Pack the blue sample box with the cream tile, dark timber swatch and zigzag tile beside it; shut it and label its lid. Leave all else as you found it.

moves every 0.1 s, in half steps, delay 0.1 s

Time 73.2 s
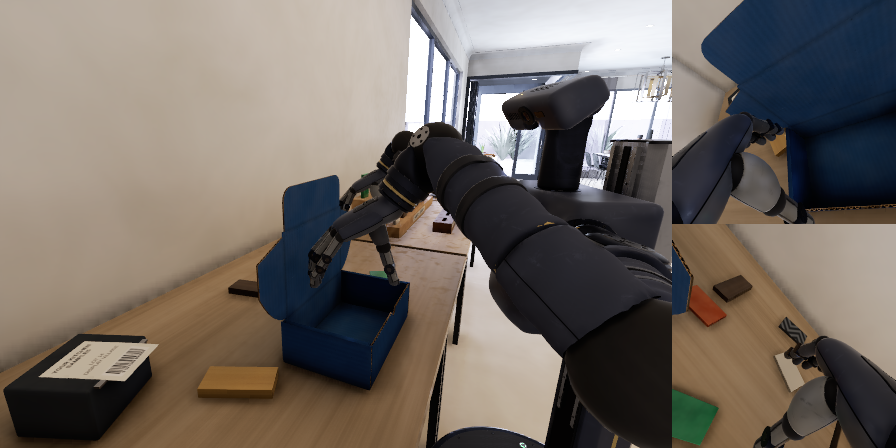C516 R519559474500600500401500511096t515488623i521606624m504606625r487607622l472604602e569535545 L508557372500600500599500489096t515512623i521394624m504394625r487393622l472396602e553540298

hold
R506502511
R514506530500502500500
R520510553500504500500
R523512571500504500500
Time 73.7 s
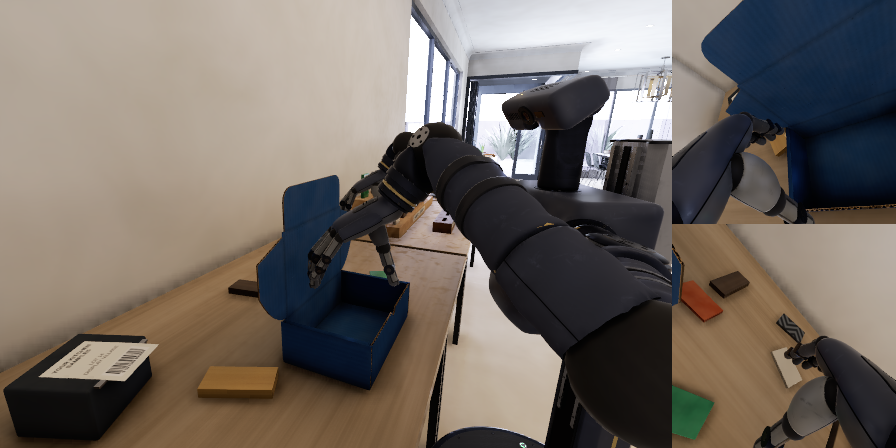C516 R521560480500600500401500512096t515488623i521606624m504606625r487607622l472604602e575538549 L508557372500600500599500489096t515512623i521394624m504394625r487393622l472396602e553540298

R520516580500504500500
R518516578
R511510563500504500500
R504502546500504500500
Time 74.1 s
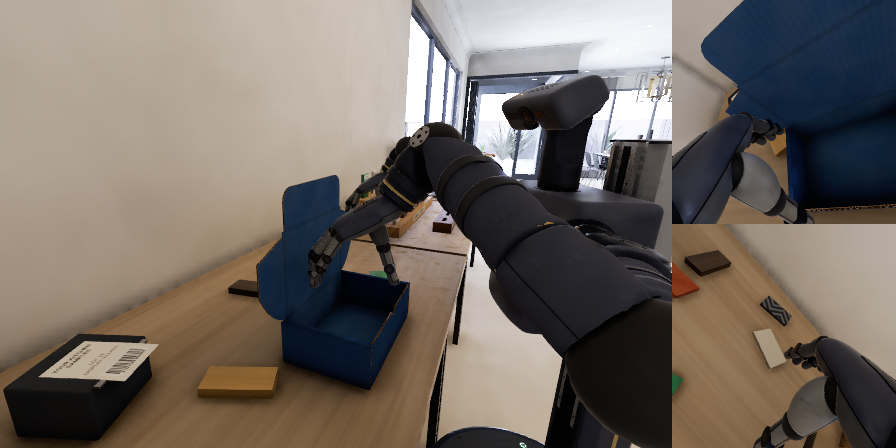C516 R525563496500600500401500515096t515488623i521606624m504606625r487607622l472604602e591544556 L508557372500600500599500489096t515512623i521394624m504394625r487393622l472396602e553540298

R501498528500504500500
hold
R500500502
hold
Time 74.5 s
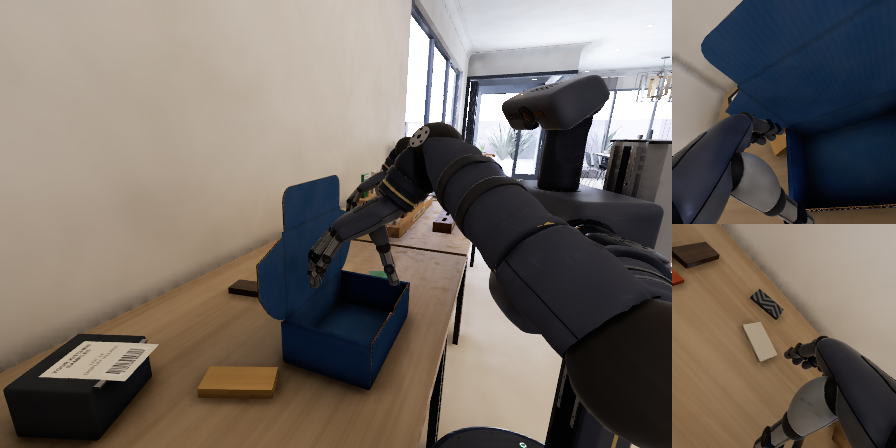C516 R525563500500600500401500516096t515488623i521606624m504606625r487607622l472604602e594545557 L508557372500600500599500489096t515512623i521394624m504394625r487393622l472396602e553540298

hold
R500496500 L500496500
R500488500e502484500 L500488500e500488500
R500476500e502470500 L500476500e500474500
R500464500e502460500 L502464500e500462500
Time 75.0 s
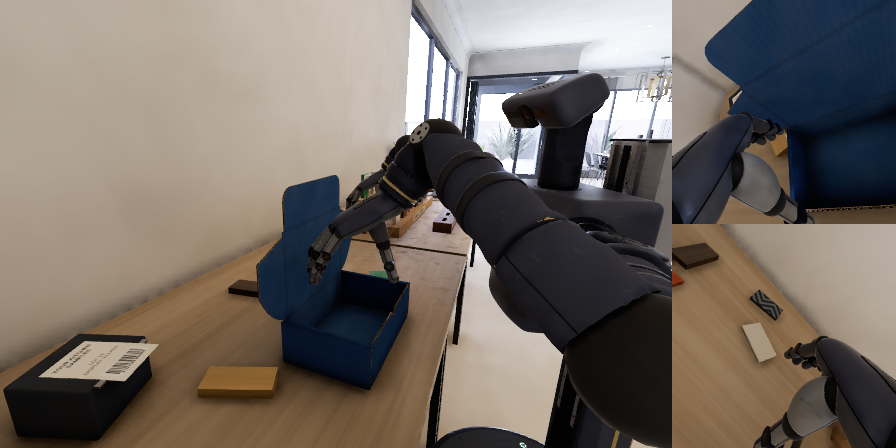C516 R525560500500600500401500516096t515488623i521606624m504606625r487607622l472604602e594541557 L508554372500600500599500489096t515512623i521394624m504394625r487393622l472396602e553538298

R500454500e500456500 L502454500e500456500
R500444500e496452499 L500444500e498452502
R500446500e496454499 L500446500e498454502
R500458500e498460500 L500458500e500460500
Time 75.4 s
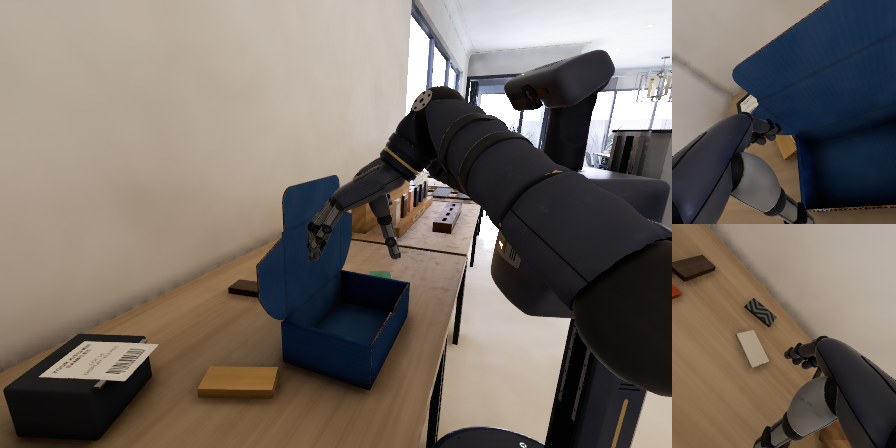C516 R525550500500600500401500517096t515488623i521606624m504606625r487607622l472604602e594532556 L508543372500600500599500489096t515512623i521394624m504394625r487393622l472396602e553528298

R502462500e500460500 L500462500e500460500
R502460500e502458500 L500460500e500458500
R500458500e500458500 L500458500e500458500
R500456500e498458500 L500456500e500458500
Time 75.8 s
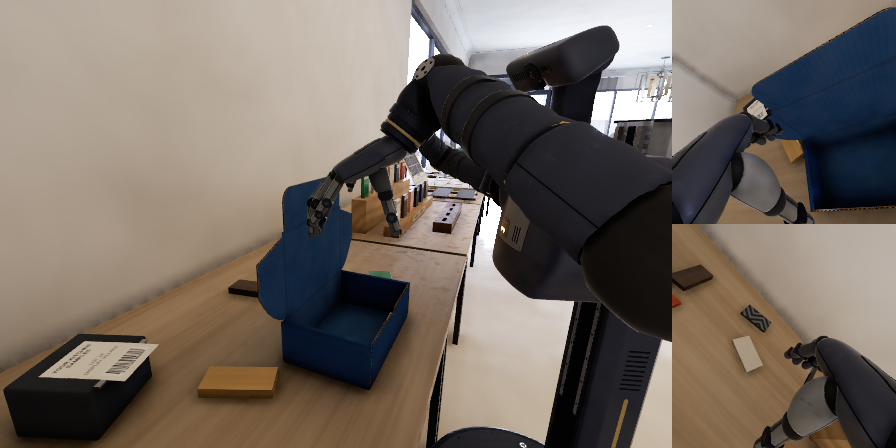C516 R525541500500600500401500516096t515488623i521606624m504606625r487607622l472604602e594523556 L508534372500600500599500489096t515512623i521394624m504394625r487393622l472396602e553519298

R500456500e500456500 L500456500e500456500
R500456500e500454500 L500456500e500456500
R500456500e500454500 L502456500e502456500
R500460500e500458500 L502458500e502460500
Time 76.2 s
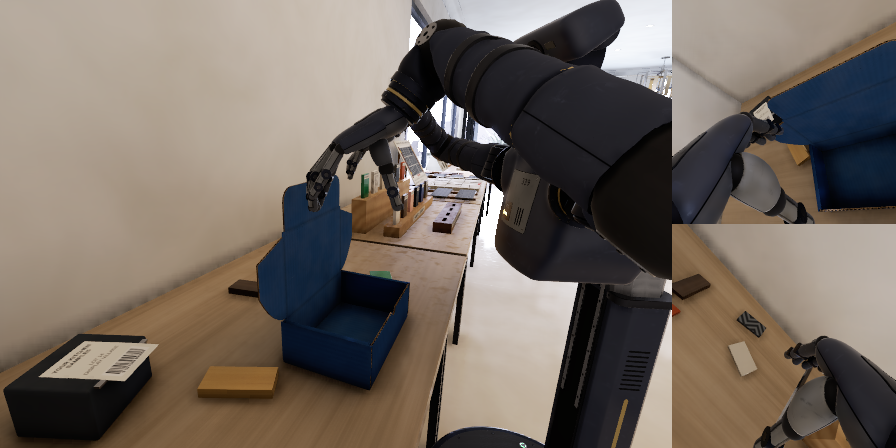C516 R525531500500600500401500516096t515488623i521606624m504606625r487607622l472604602e594513556 L508525372500600500599500489096t515512623i521394624m504394625r487393622l472396602e553509298

R500464500e500464500 L500464500e500464500
R500462500e498464500 L500464500e500464500
R500462500e500462500 L500462500e500462500
R502466500e502462500 L500466500e502464498
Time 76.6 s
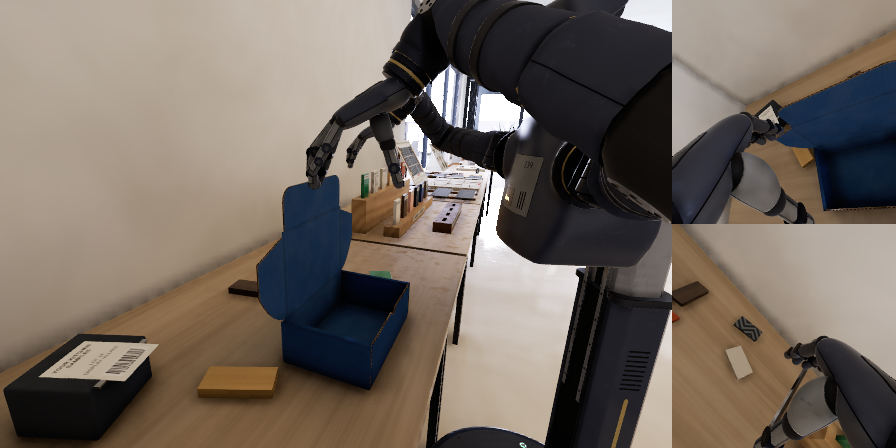C516 R524523500500600500401500516096t515488623i521606624m504606625r487607622l472604602e594505556 L508517372500600500599500489096t515512623i521394624m504394625r487393622l472396602e553501298

R502474500e504466501 L500474500e504466497
R500486500e502478502 L500486500e504480497
hold
hold
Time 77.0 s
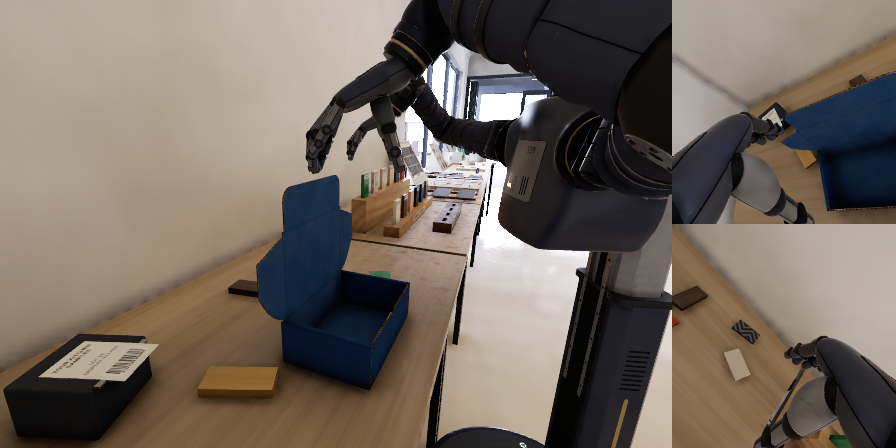C516 R525520500500600500401500516096t515488623i521606624m504606625r487607622l472604602e595500557 L508513372500600500599500489096t515512623i521394624m504394625r487393622l472396602e553497298

hold
L500498500
Rt500501500i500499500m500499500r500499500
R487508498t500509501i500491501m500491500r500491500l500493504
R469524495t500511501i500487501m500488500r500488500l500491505
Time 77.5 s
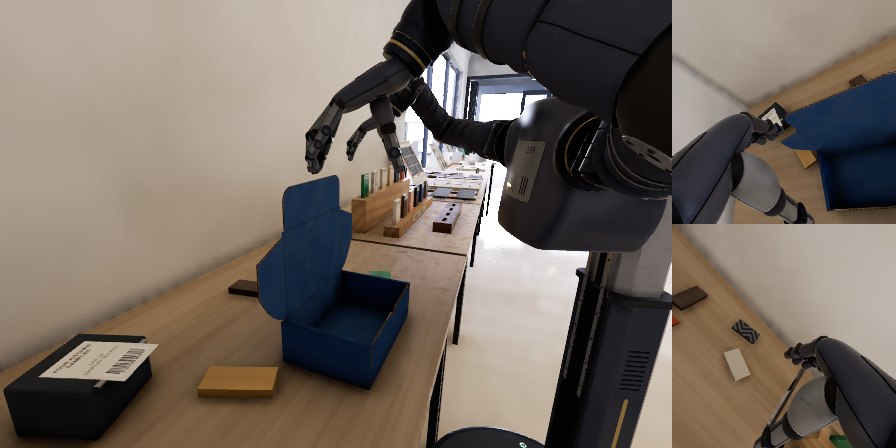C516 R524520500500600500401500516096t515489623i521604625m504606625r487606622l472604602e594501556 L508513372500600500599500489096t515512623i521394624m504394625r487393622l472396602e553497298

R446542493500502500500t500510501i500488501m500488500r500488500l501491504
R430552492t500506500i500495500m500495500r500495500l501496502
R421558492500502502500t500505500i500497500m500495500r500496500l500498501
R419560492t500511501i500495500m500498500l500498501
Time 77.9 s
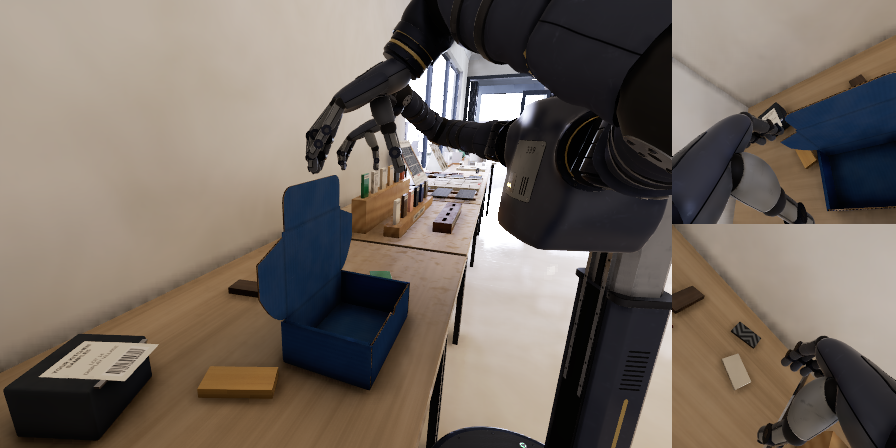C516 R512529498500600500402500517077t515500624i521592626m504593625r488593622l473595607e585503554 L508513372500600500599500489096t515512623i521394624m504394625r487393622l472396602e553497298

R419562492502502502500t500502500i500499500m500497500l500499501
R419562492m500499500r500499500l500498501
R419560492500502502500e446516473
R419562492e448516473
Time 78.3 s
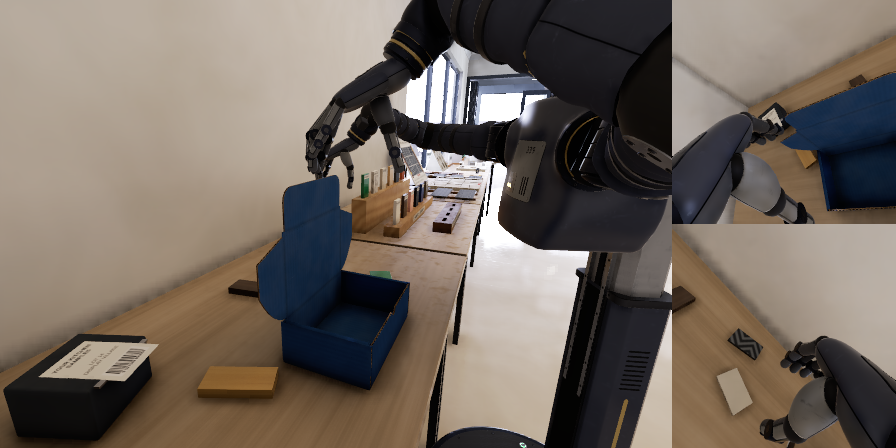C516 R495543497500600501402500519071t515504624i521590626m504591625r488591622l473592608e573507549 L508513372500600500599500489096t515512623i521394624m504394625r487393622l472396602e553497298

R419562492500502502500e448518469
R419562492500502502500
R419560490
R417560491500502502500
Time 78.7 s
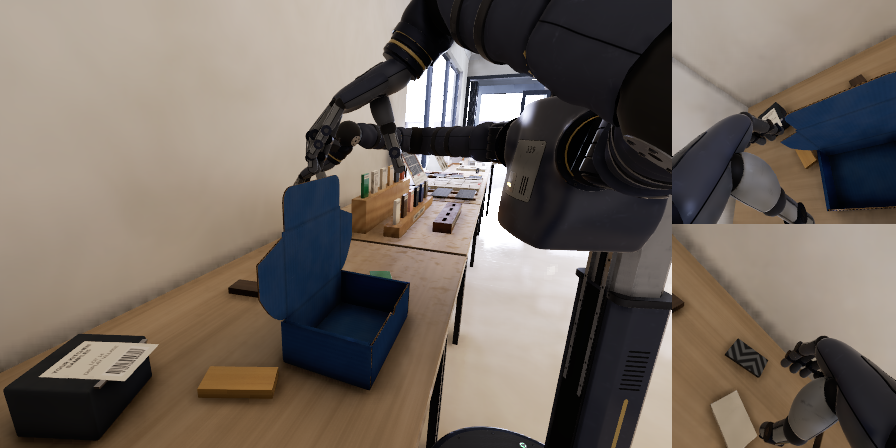C516 R478556495500600500402500520072t515503624i521590626m504591625r488591622l472592608e562512542 L508513372500600500599500489096t515512623i521394624m504394625r487393622l472396602e553497298

R417560493501504504500
R419560492
R426562493
R434566494500502502500e461524450
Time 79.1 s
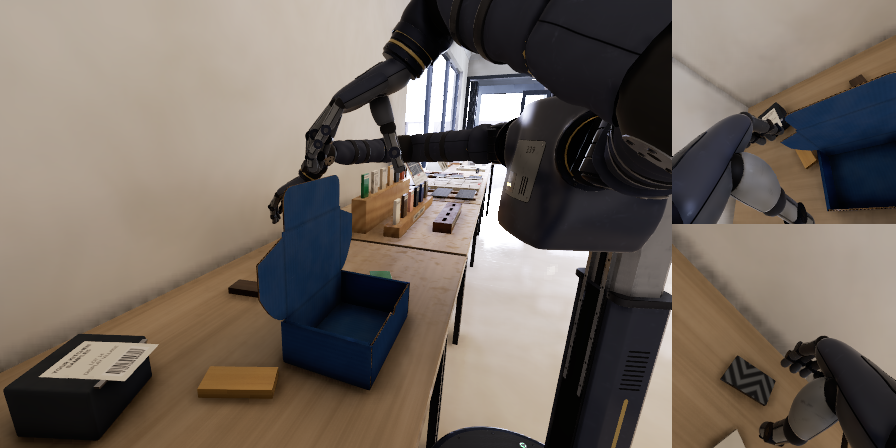C516 R460569493499600501402499522072t515503624i521590626m504591625r488591622l472592608e551519531 L508513372500600500599500489096t515512623i521394624m504394625r487393622l472396602e553497298

R455562496
R481552497
R496532501
R500512502
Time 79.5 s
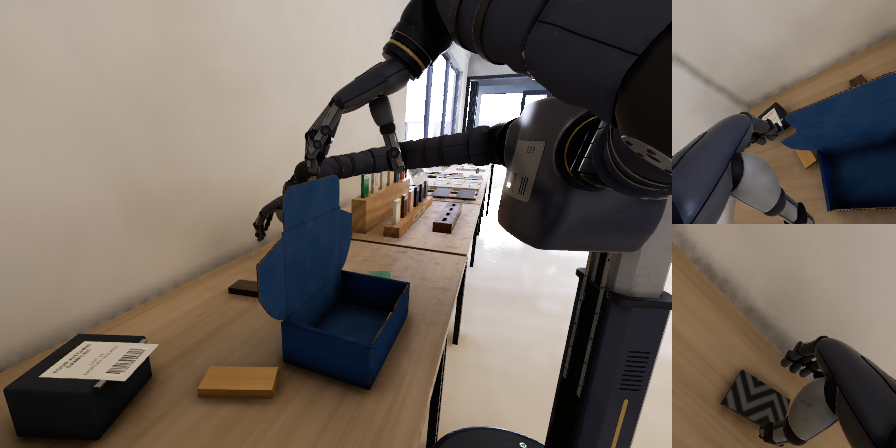C516 R452582492499600501403499522072t515503624i521590626m504591625r488591622l472592608e547523525 L508513372500600500599500489096t515512623i521394624m504394625r487393622l472396602e553497298

hold
hold
R500504500
R500524500
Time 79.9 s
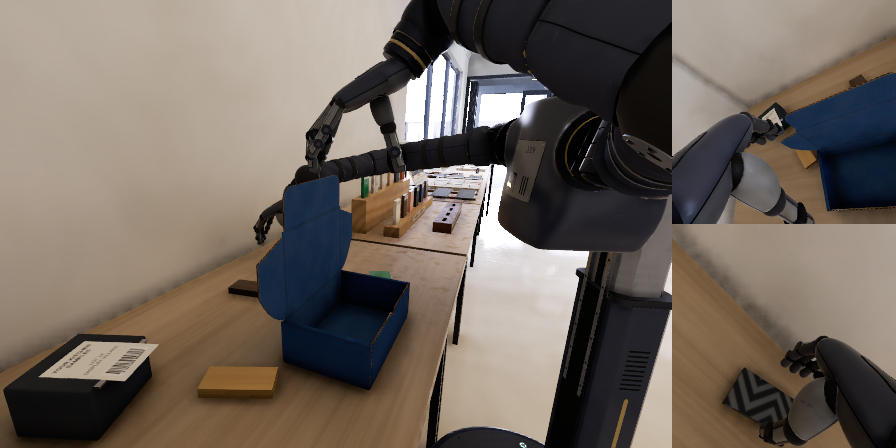C516 R452582492499600501403499522072t515503624i521590626m504591625r488591622l472592608e548523525 L508513372500600500599500489096t515512623i521394624m504394625r487393622l472396602e553497298

R502546502
R502554502
R500546502
R500526500
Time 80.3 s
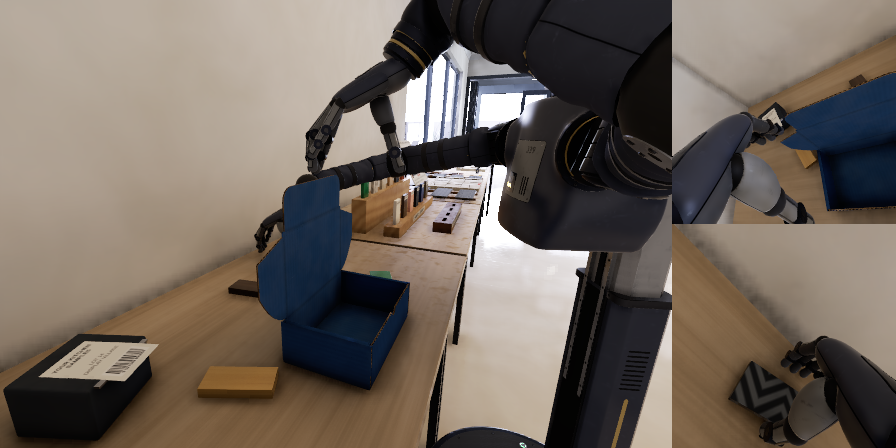C516 R453591493499600501403499523072t515503624i521590626m504591625r488591622l472592608e548528524 L508513372500600500599500489096t515512623i521394624m504394625r487393622l472396602e553497298

hold
R502502500
hold
R500502500500502500500t500505500i500496500m500496500r500496500l500496501
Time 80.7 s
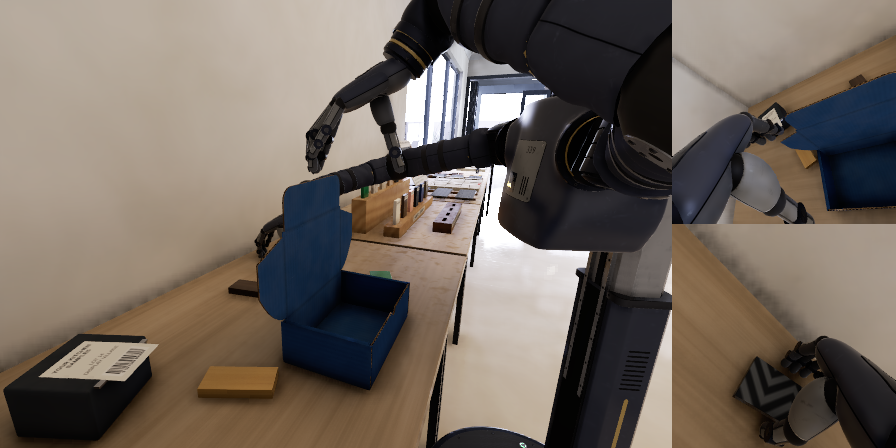C516 R453593493499600501403499522072t515503624i521590626m504591625r488591622l472592608e548529524 L508513372500600500599500489096t515512623i521394624m504394625r487393622l472396602e553497298

Rt500513500i500489500m500488500r500488500l500488501
R500502500i500489500m500488500r500488500l500487501
Rt501512500i500489500m500488500r500488500l500489500
Rt501506500i500495500m500495500r500495500l500497500
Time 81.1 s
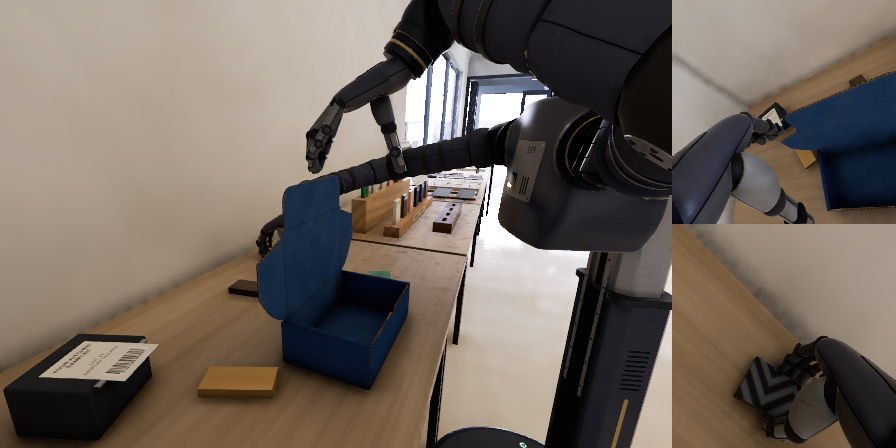C516 R453593492499600501403499523053t514511624i521579626m504579626r488579622l472578610e548529523 L508513372500600500599500489096t515512623i521394624m504394625r487393622l472396602e553497298

Rt501500500i500499500m500500499r500495500l500497500
Rt501510499i500497499m500499499r500499500
Rt501519498i500492499m500496499r500498500
R500498500t502525496i500489498m500494499r500497499 L500496498
R500474500 L496480491500504500500
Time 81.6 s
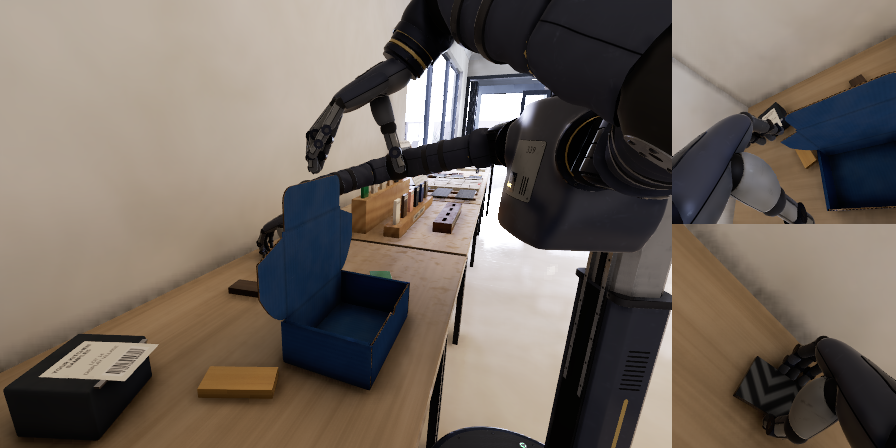C516 R453593492499600501403499523050t515513624i521578625m504578625r487577622l472576610e548529524 L508513372500600500599500489096t515512623i521394624m504394625r487393622l472396602e553497298

R502444500t501525496i499487498m500492499l500498500e502470514 L495462483500508500500
R513416492t500524496e506456521 L493444475500512500500
R527406483i500486498m500491498e511458525 L494436469500514500500
R547412467e515460528 L495446472500512500500
